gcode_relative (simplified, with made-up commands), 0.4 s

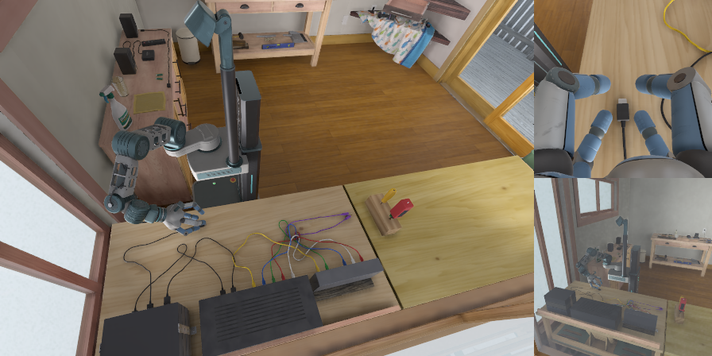R 152 447 65, -76 -1 -64, 45 72 -54, 49, tips 0 -34 157, 34 0 157, 0 34 157, -34 0 157. Base. Camera 33 959 1083, -19 -54 -82, -97 25 7

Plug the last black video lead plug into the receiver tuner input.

G91 G1 X-0.5 Y1.3 Z-24.0 A0.1 B0.0 C1.6 S49.3
